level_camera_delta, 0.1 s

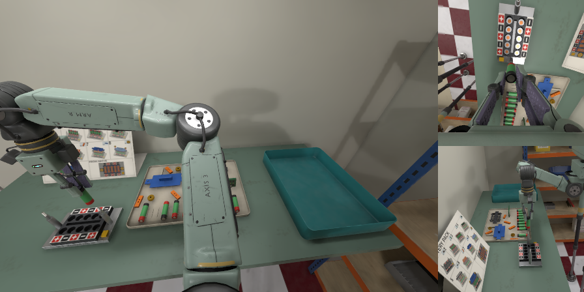R -402 345 278, 1 100 -1, -21 1 98, 20. Base. Camera 560, 0 58 81, 100 0 0

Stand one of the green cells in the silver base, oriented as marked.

R483542515501530501481
